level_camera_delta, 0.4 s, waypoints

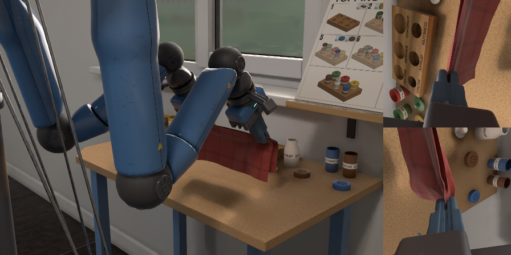R 163 294 1046, 41 82 39, 60 -57 56, 2. L 35 293 1184, 41 82 39, -60 57 -56, 2. Base. Camera 447, 0 25 97, 100 1 0

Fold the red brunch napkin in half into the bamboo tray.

R499499501500500500501 L499500501500500500501 B507602499
